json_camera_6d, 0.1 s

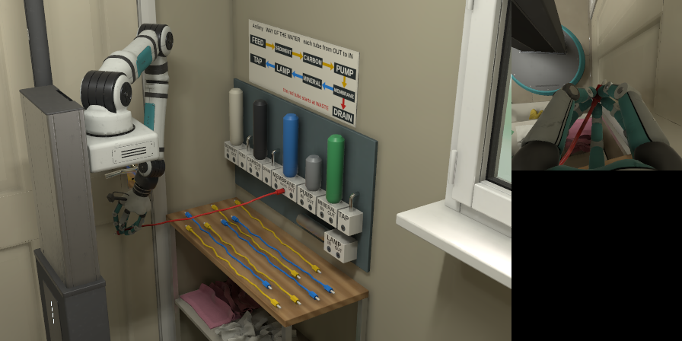R -445 197 2412, -42 83 36, 33 -23 92, 15, tips 0 -15 147, 16 -5 147, 9 12 147, -9 13 146, -15 -5 146. Base. Camera 1956, -1 -93 -38
{"arm": {"position": [-0.445, 0.197, 2.412], "rotation": [-0.847, -0.501, 0.175, 0.326, -0.230, 0.917], "gripper": 0.015, "thumb": [0.000, -0.015, 0.147], "index": [0.016, -0.005, 0.147], "middle": [0.009, 0.012, 0.147], "ring": [-0.009, 0.013, 0.146], "little": [-0.015, -0.005, 0.146]}, "base": [0.000, 0.000, 0.000]}

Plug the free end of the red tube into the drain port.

{"arm": {"position": [-0.449, 0.198, 2.412], "rotation": [-0.847, -0.502, 0.175, 0.326, -0.230, 0.917], "gripper": 0.015, "thumb": [0.000, -0.014, 0.147], "index": [0.014, -0.005, 0.147], "middle": [0.009, 0.012, 0.147], "ring": [-0.009, 0.012, 0.146], "little": [-0.014, -0.005, 0.146]}, "base": [0.000, 0.000, 0.000]}
